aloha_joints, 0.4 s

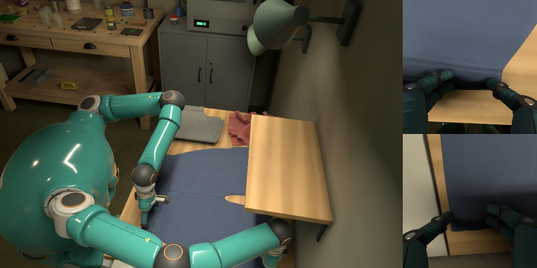R joints 111 66 -84 60 101 -83 -54, 649 -351 817, 1 2 -100, 31 95 2, 53, tips 0 -36 145, 12 34 146, -12 34 146. L joints 136 19 -89 112 -80 72 11, 281 -112 818, 0 1 -100, -31 -95 -1, 53, tips 0 36 145, 12 -34 146, -12 -34 146. Torso joints 354. Base. Camera 358 -749 1783, 12 74 -66, 99 -14 3
[2.366, 0.340, -1.548, 1.957, -1.392, 1.261, 0.193, 0.42, 0.000, 0.036, 0.145, 0.012, -0.034, 0.146, -0.012, -0.034, 0.146, 1.945, 1.151, -1.470, 1.043, 1.768, -1.443, -0.939, 0.42, 0.000, -0.036, 0.145, 0.012, 0.034, 0.146, -0.012, 0.034, 0.146, 0.354, 0.000, 0.000, 0.000]

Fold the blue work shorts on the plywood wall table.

[2.368, 0.341, -1.542, 1.955, -1.386, 1.263, 0.190, 0.45, 0.000, 0.039, 0.145, 0.012, -0.036, 0.147, -0.012, -0.035, 0.147, 1.940, 1.145, -1.474, 1.038, 1.764, -1.441, -0.939, 0.44, 0.000, -0.036, 0.145, 0.012, 0.036, 0.147, -0.012, 0.036, 0.146, 0.354, 0.000, 0.000, 0.000]
